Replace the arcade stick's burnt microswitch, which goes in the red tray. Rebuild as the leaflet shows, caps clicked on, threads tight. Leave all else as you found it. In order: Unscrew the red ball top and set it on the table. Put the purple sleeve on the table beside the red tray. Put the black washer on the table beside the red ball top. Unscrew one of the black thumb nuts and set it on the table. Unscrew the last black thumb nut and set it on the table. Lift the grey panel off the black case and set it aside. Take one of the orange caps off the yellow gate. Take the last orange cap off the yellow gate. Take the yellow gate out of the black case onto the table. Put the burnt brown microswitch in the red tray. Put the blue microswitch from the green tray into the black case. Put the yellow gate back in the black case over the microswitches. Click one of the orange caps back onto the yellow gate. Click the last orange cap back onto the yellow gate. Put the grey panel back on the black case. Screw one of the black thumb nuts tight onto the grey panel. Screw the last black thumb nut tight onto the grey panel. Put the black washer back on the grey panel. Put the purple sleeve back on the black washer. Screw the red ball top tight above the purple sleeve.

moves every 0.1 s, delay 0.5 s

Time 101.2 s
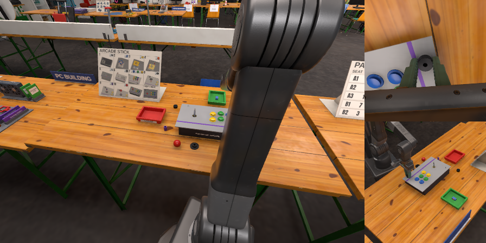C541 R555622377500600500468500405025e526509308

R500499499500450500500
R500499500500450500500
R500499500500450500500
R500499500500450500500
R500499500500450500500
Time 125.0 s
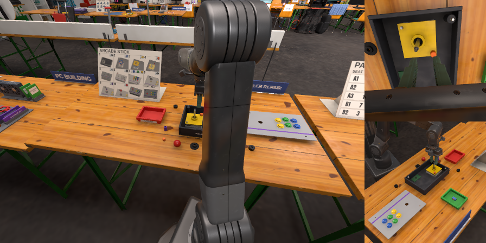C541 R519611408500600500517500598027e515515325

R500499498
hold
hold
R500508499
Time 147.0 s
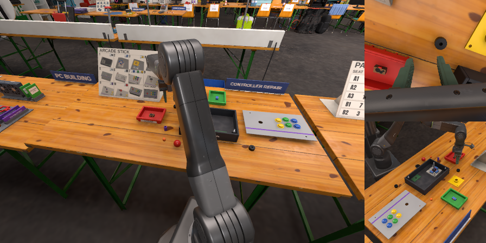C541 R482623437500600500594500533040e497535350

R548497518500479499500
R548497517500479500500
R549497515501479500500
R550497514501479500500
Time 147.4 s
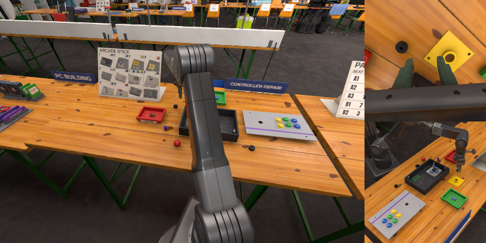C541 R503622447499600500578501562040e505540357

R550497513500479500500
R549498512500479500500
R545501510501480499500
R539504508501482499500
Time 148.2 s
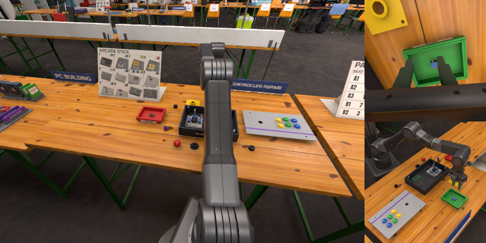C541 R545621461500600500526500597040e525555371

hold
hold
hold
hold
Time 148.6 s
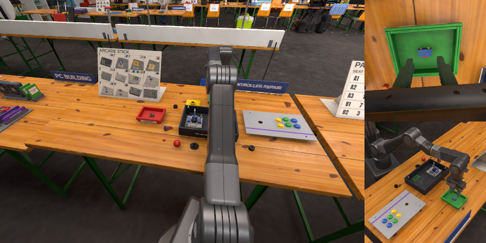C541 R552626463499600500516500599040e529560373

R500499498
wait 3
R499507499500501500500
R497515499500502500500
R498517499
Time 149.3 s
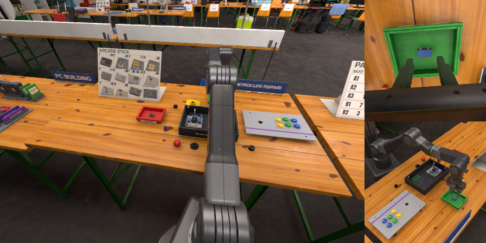C541 R552626463500600500516500599040e529559373

R500514498
R500511499501500500500
R500509499
hold
R501501498
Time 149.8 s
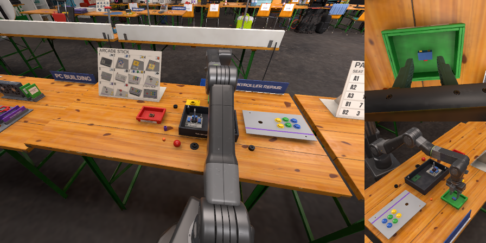C541 R551631463500600500518501598040e528560374

R501499498500500500479
hold
R500499499
hold
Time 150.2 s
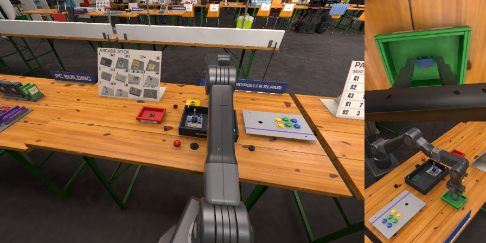C541 R551636463500600500518500598040e528561374

hold
hold
R500499499500500500491
hold
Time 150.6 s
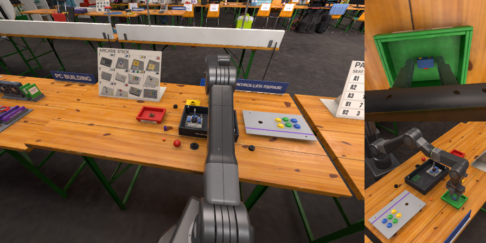C541 R551636463500600500518500598027e528560374

hold
R500486498
R499473495500499500500
R492467485501491500500
R484469473500482500500
R478474462500475500500
R474480456500471500500
R472482453500469500500
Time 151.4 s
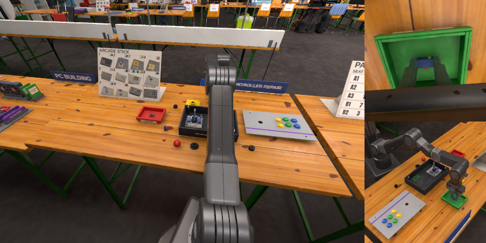C541 R551632462500600500518500598027e528558373

R472483453499469500500
R473483454499470500500
R473483454499470500500
R473483454500470500500
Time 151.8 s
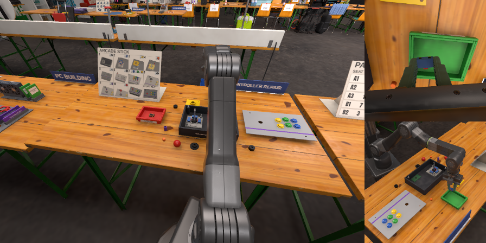C541 R543620450500600501488499599027e523539358

R472483454500469500500
R472485453499469500500
R472490453499469501500
R474498456500469501500
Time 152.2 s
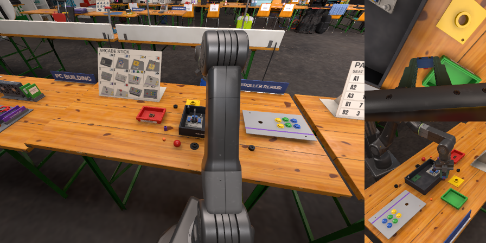C541 R531613430500600500445500583027e518524340

R477507461500471500500
R484520474499482500500
R492529487
R498530496
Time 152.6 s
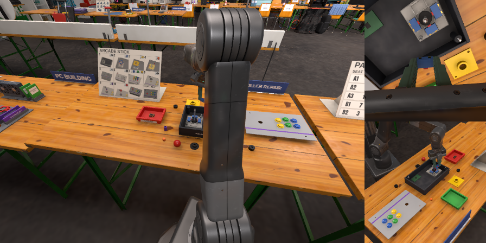C541 R519607410500600500413500549027e515514321

R500524499
R501514499
R501504499501500500500
hold
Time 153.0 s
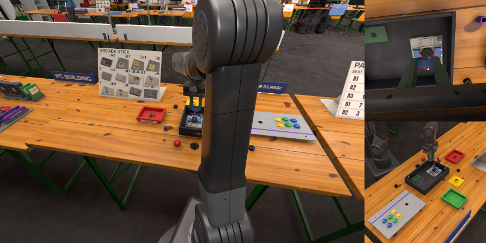C541 R510613396500600500401500516027e513511315

hold
R501507500
R501515500500499500500
R501518500
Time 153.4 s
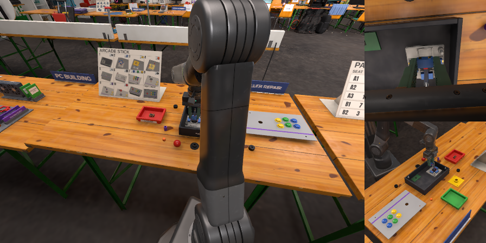C541 R510621396500600500401500517027e512512318

R500515499
R500511499
R500507499
R501505499
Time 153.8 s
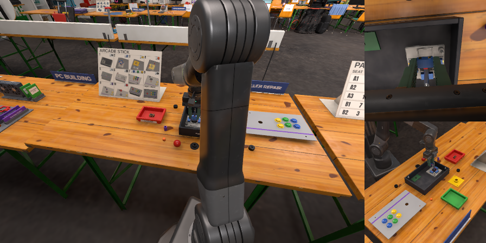C541 R510624396500600500401500516027e512513320

R501505499
hold
hold
hold
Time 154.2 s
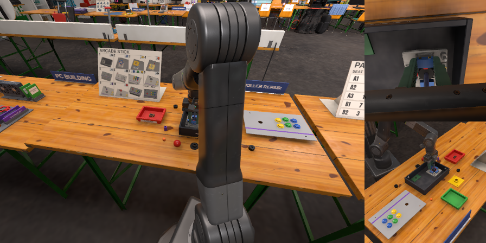C541 R510630396500600500401500516027e511515323

hold
R500500499500500500515
R500500499500500500506
hold
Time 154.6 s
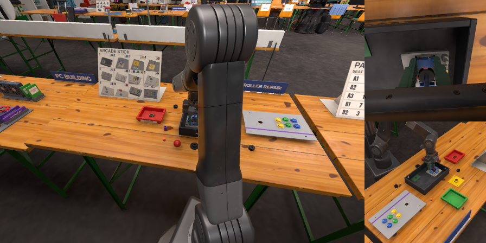C541 R510631396500600500401500516027e511515324

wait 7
R501493499
R501483499
R501472499
R500465500
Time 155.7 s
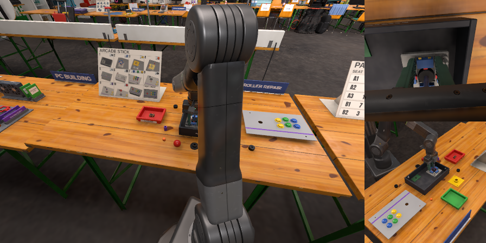C541 R510632396500600500401500516033e511515324

R500461504500503500513
R501461512500507500500
R502469524500518500500
R502482537500534500500
R502494546500544500500
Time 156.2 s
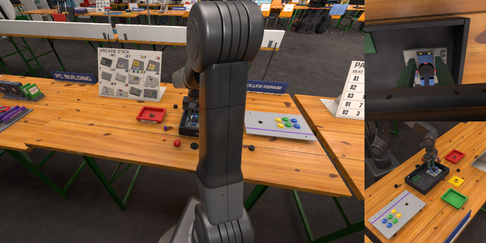C541 R510623396500600500401500516033e512512318

R502502550500546500500
R502506551500545500500
R502509551500545500500
R503513549501545500500
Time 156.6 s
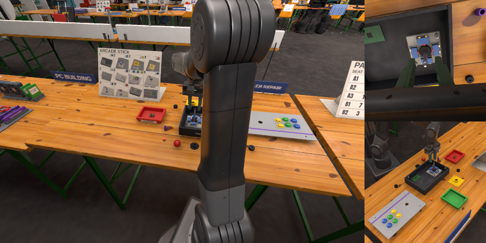C541 R510608404500600500407500536033e513514321

R503516547501545500500
R502519539501538500500
R501524527501525500500
R501525515501513500500
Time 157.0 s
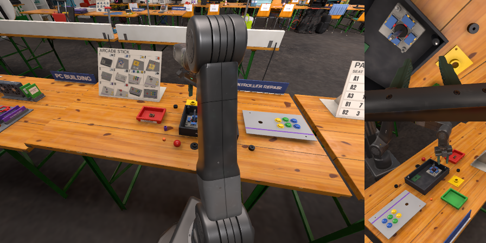C541 R511609426500600499451501587046e511524341

R501523507501505500500
R500517502
R500507499
hold
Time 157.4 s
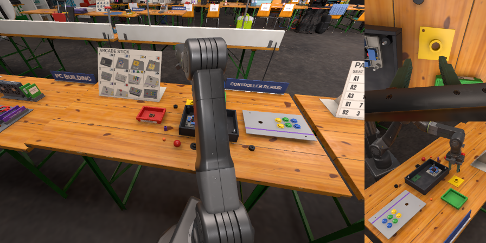C541 R511617445500600499510500600046e509538356

hold
hold
R501508499
R500516499
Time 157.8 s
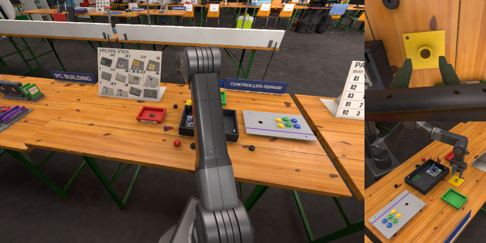C541 R511627448500600500517500598046e509541359

R500517499
R500514498
R501511498
R501509499
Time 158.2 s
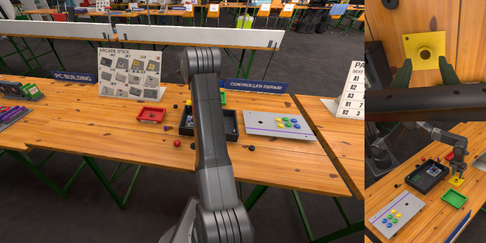C541 R511628449500600500517500599046e509541360

R501505499
R500501499
hold
R500499499500500500477
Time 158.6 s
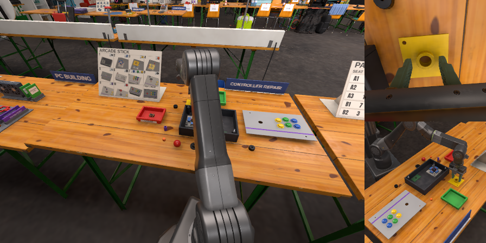C541 R511635448500600500517500599046e509543361

hold
hold
hold
hold
hold
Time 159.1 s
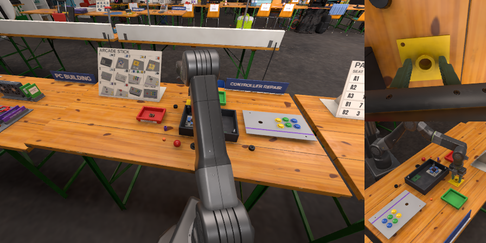C541 R511636448500600500517500599046e509544362

R501488499
R501475498
R500464497
R500457496
R500456487
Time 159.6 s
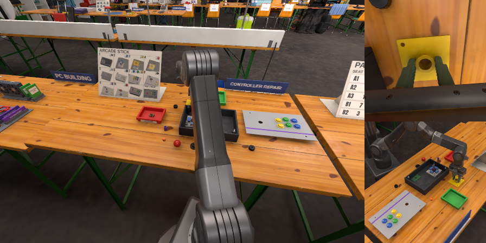C541 R511636448500600500517500599033e509544362

R500459476
R500468464
R500477457
R499482453
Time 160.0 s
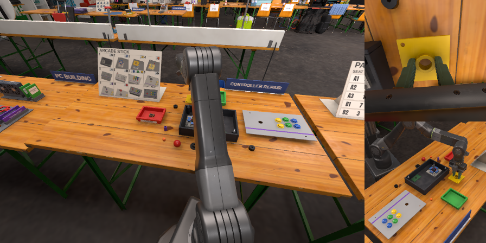C541 R511623448500600500517500599033e509540358

R499485452
R500487452
R500490452
R500494457
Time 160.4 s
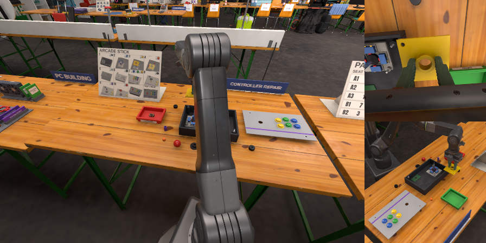C541 R511609434500600501517499599033e511527344

R500500464
R500508478
R500513489
R500510496
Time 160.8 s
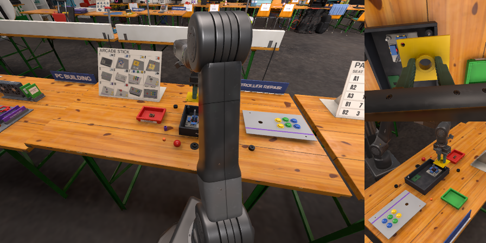C541 R511603414500600501517499599033e512515325

hold
hold
hold
hold
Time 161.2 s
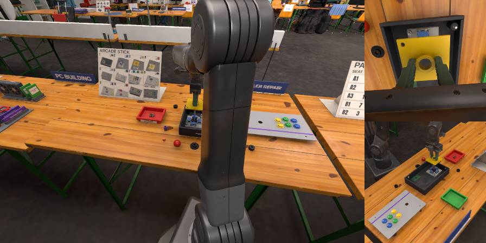C541 R511606403500600500517500599033e513512318

hold
R501500499
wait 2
R501499500
hold
R501500499
R500508498
